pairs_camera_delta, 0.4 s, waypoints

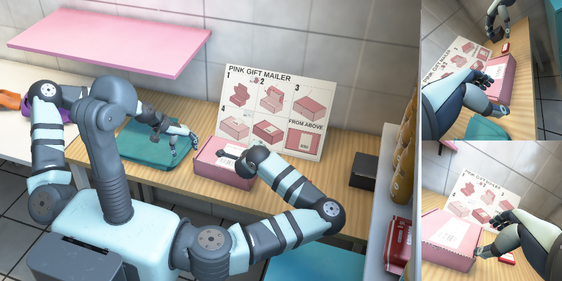R 119 47 1378, -16 31 94, 58 -74 34, 60, tips 12 3 105, 18 75 105, 4 75 105, -11 76 102. L -87 33 1430, 14 82 56, -93 31 -20, 60, tips 12 -3 105, 18 -76 105, 3 -76 105, -11 -76 102. Base. Camera 1920, -3 -76 -65

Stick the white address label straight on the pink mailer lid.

done
